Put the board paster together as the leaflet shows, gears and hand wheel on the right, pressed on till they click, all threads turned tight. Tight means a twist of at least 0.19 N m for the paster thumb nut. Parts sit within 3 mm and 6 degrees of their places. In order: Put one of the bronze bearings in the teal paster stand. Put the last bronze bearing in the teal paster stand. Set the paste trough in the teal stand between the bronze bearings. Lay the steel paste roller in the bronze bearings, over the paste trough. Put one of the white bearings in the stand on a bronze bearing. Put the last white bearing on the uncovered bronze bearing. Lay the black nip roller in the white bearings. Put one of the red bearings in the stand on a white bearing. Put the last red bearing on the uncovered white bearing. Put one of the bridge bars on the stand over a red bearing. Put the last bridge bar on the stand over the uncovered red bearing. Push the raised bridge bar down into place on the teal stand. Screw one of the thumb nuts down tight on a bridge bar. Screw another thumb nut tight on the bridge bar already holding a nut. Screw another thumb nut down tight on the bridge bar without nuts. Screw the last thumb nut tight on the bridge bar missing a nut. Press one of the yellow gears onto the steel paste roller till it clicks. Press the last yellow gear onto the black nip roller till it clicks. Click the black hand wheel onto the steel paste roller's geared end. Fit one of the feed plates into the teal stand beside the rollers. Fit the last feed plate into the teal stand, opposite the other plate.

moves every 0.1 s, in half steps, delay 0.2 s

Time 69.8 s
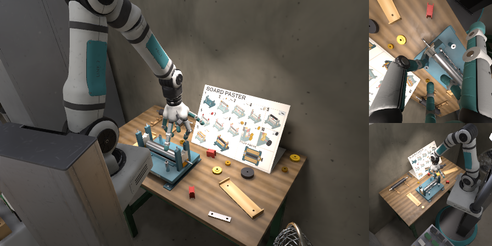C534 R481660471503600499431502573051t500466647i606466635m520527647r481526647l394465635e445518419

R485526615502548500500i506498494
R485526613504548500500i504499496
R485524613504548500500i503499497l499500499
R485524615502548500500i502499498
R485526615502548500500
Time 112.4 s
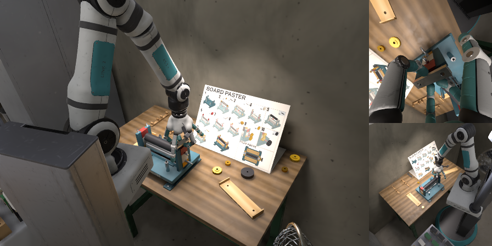C534 R482666461495600503421494562028t500477632i591471644m513516631r487517631l399467639e449518417

R493464600501512506500i514495491l492498493
R493478614503514506500i510497492
R492484618503514506500i505498495l496499497
R493484616503514508500i504499496
R493484616503516508500i504499496
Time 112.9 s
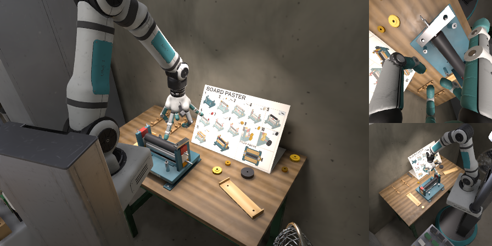C534 R480658485492600505428491569041t500471632i609465633m517523632r483523632l391465633e448520422

R493484616503516506500
R491484616505514507500
R491484614505514507500
R493486614503514506500
R495492614503516508500
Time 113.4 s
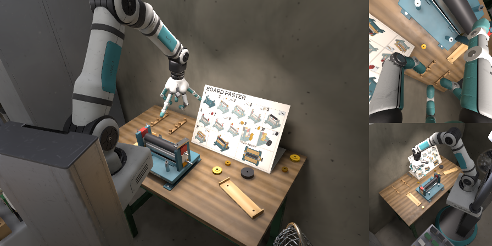C534 R477653522485599509441484579042t500471632i609465632m517523632r483523632l387464629e451531442

R504510609503520510500
R515534594505524513500
R527570549505524513500
R534600502503522510500
R530614483503516508500
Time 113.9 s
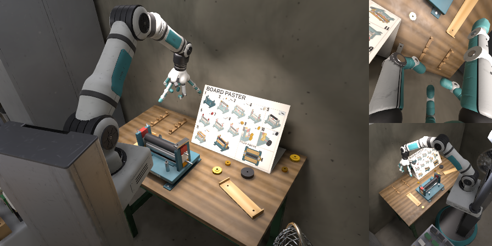C534 R478658548478597513457479588042t500471632i609465632m517523632r483523632l387464629e455545456

R520616484504510504500
R511610491502504502500
R505596494
R502566496
R500538498
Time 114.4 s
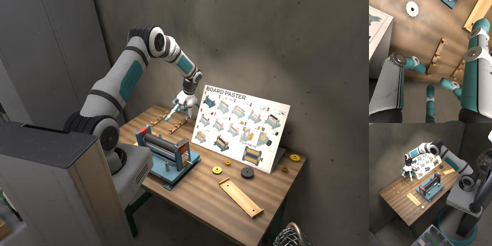C534 R483691546474595516467476591042t500471632i609465632m517523632r483523632l387464629e464566466

R500518498
R498508496
R500500498
hold
hold
